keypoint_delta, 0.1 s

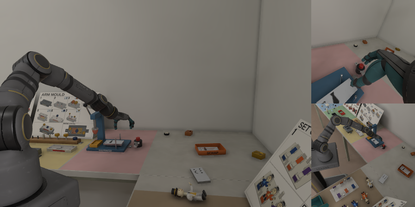R -175 322 1036, -9 88 47, 96 -4 26, 63, tips 12 2 105, 18 77 106, 3 77 105. Base. Camera 443, 0 19 98, 100 2 0

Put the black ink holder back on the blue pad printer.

R509505480520486544534485505t500501500i500500500m500500500 B500500500
